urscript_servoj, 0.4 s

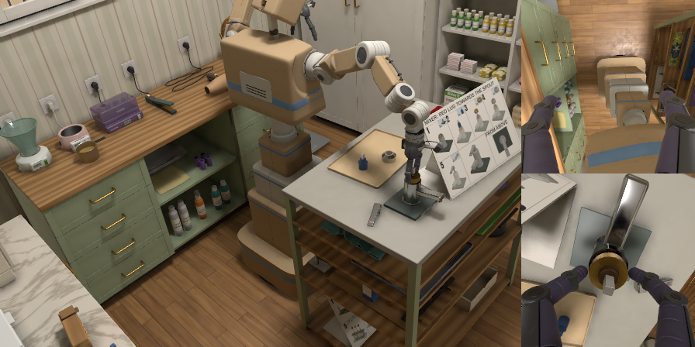R joints 18 125 -127 66 26 56 -104, -114 -759 973, 0 0 -100, -97 -26 0, 51, tips 0 -34 145, 0 34 146. L joints 145 12 -103 98 -83 51 -97, 322 128 1147, 0 0 -100, 0 -100 0, 126, tips 0 75 146, 0 -74 147. Torso joints 477. Base. Camera -1322 -1505 2035, 49 65 -58, 72 -68 -14
servoj([0.3164, 2.1780, -2.2180, 1.1471, 0.4528, 0.9699, -1.8105]) # right
rq_move(151) # right
set_thumb([0.000, -0.034, 0.145]) # right
set_index([0.000, 0.034, 0.146]) # right
servoj([2.5248, 0.2119, -1.7911, 1.7026, -1.4558, 0.8960, -1.7002]) # left
rq_move(0) # left
set_thumb([0.000, 0.075, 0.146]) # left
set_index([0.000, -0.074, 0.147]) # left
set_torso([0.477])
set_base([0.000, 0.000, 0.0000])

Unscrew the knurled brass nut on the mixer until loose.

servoj([0.3896, 2.2269, -2.0732, 1.1820, 0.0767, 0.9868, -1.1390]) # right
rq_move(147) # right
set_thumb([0.000, -0.035, 0.146]) # right
